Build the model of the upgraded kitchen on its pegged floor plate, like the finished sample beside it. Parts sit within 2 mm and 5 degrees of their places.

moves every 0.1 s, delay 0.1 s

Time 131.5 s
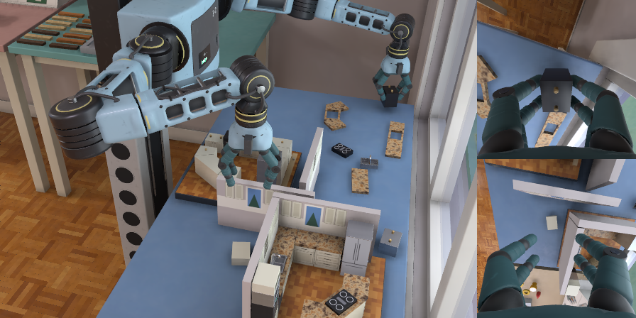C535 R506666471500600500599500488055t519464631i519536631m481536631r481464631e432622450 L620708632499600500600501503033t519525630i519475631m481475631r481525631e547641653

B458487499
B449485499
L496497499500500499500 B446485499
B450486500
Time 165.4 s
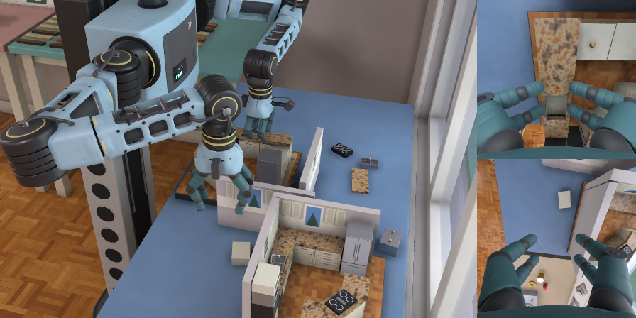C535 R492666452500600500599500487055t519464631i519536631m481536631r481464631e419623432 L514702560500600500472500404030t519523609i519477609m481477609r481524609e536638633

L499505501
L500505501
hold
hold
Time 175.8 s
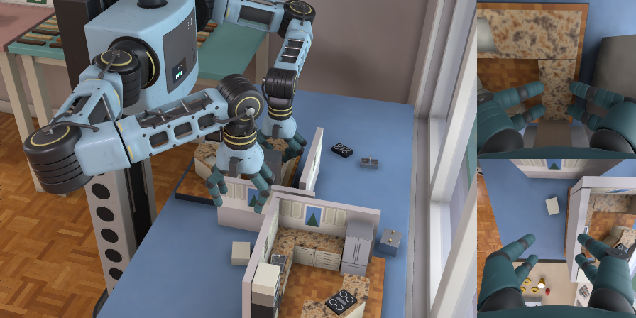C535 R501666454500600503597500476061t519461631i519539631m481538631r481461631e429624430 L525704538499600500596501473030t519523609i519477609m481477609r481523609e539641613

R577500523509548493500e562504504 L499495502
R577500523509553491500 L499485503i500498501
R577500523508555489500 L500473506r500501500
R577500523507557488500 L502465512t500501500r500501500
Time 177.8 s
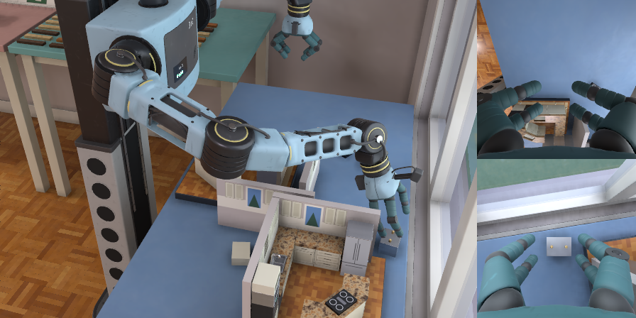C535 R586703478538591482458500409062t519461631i519539631m481539631r481461631e494642461 L541668614500600499596500473037t519527611i519473611m481473611r481527611e498624675

L502495515
L500498505501500499500
hold
hold
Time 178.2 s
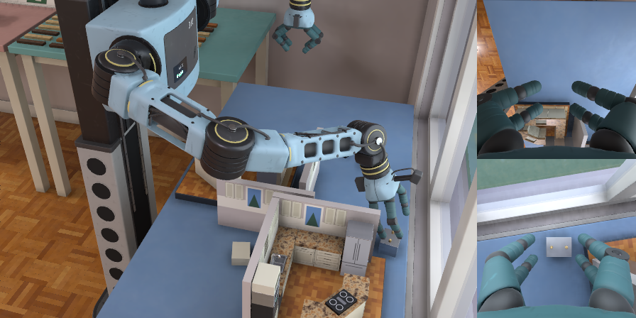C535 R587704477538591482458500409062t519461631i519539631m481539631r481461631e494642461 L542666620500600500596500473037t519527611i519473611m481473611r481527611e493623677

hold
hold
hold
R498499497 L499499498
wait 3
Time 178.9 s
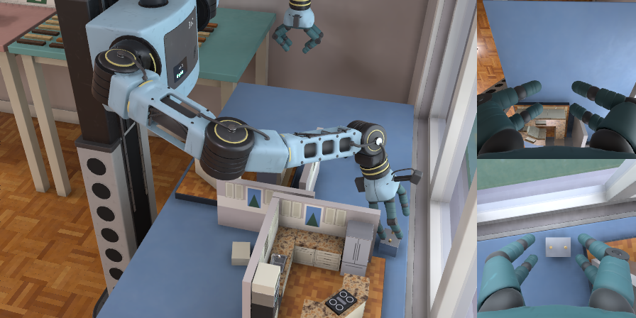C535 R586704477538591482458500409062t519461631i519539631m481539631r481461631e494642461 L543666620500600500596500473037t519527611i519473611m481473611r481527611e493623677

hold
R498509498
R497518496
R497526496500501500500
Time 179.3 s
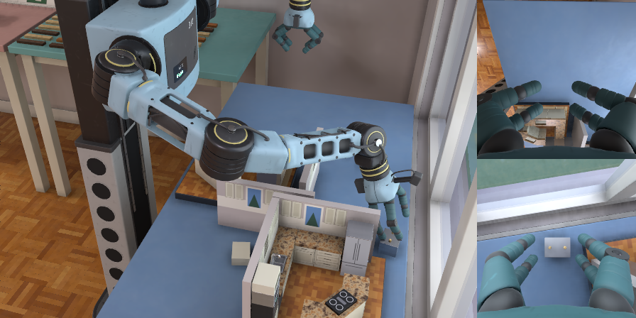C535 R586704477538591482458500409062t519461631i519539631m481539631r481461631e494642461 L543666620500600500596500473037t519527611i519473611m481473611r481527611e493623677

R497528497
R498525499
R498520500
R499513500
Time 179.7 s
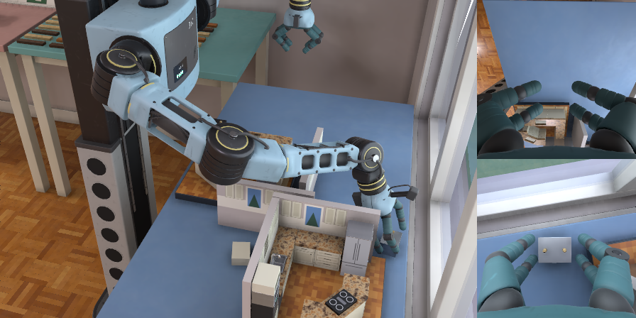C535 R586714476538591482458500409062t519461631i519539631m481539631r481461631e493646463 L543666620500600500596500473037t519527611i519473611m481473611r481527611e493623677

hold
hold
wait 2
Rt500512500i500488500m500488500r500512500
hold
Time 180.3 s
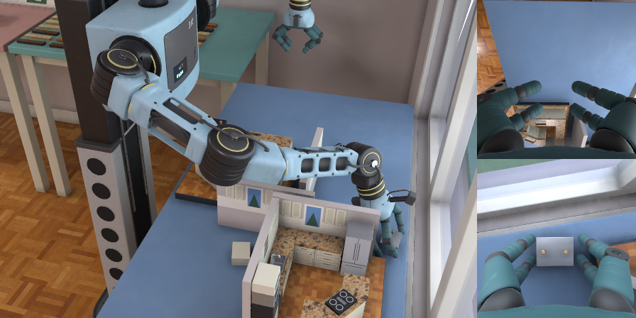C535 R586717476538591482458500409062t519461631i519539631m481539631r481461631e494648464 L543666620500600500596500473037t519527611i519473611m481473611r481527611e493623677

Rt500511500i500488500m500488500r500512500
Rt500503499i500494499m500494499r500506499
Rt500511497i500481495m500481495r500518495
Rt500519494i500469490m500469490r500530490
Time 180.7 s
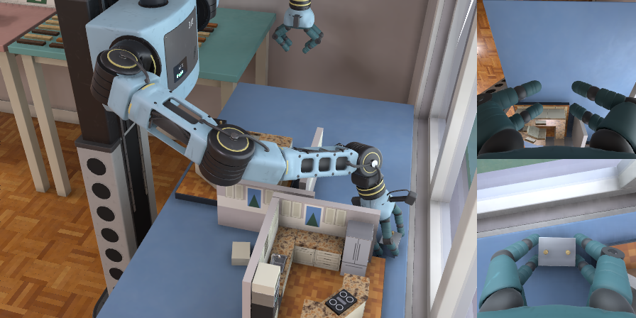C535 R586717476538591482458500409048t519469631i519533632m481532631r481468631e494648464 L543666620500600500596500473037t519527611i519473611m481473611r481527611e493623677

Rt500521494i500467489m500468489r500532489
Rt500520494
Ri500468489
hold
Rm500468489
hold
R498497500
R498487500e502493497
R499474499e501486493
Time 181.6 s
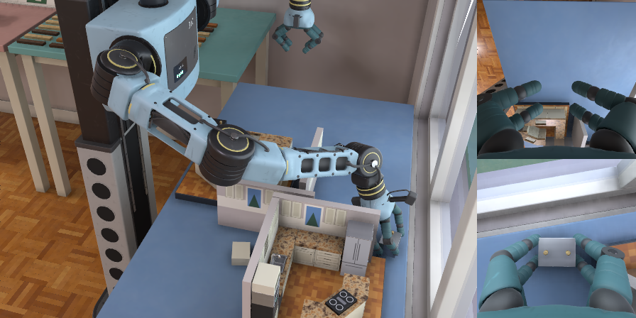C535 R586717476538591482458500409045t519470630i519532631m481531631r481469631e494648464 L543666620500600500596500473037t519527611i519473611m481473611r481527611e493623677

R499459499e501480490
R499449499
R498441499
R498438499
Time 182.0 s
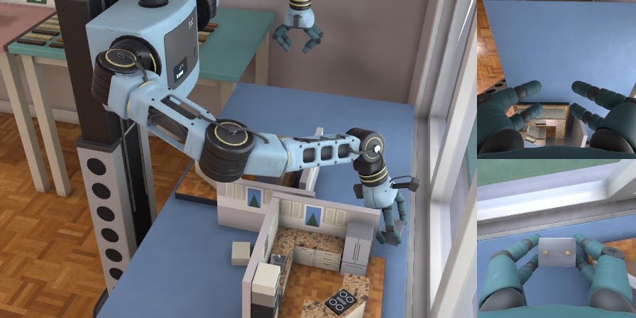C535 R586705476538591482457500409045t519470630i519532631m481531631r481469631e493642460 L543666620500600500596500473037t519527611i519473611m481473611r481527611e493623677

R499442499
R499451500
R499468500
hold
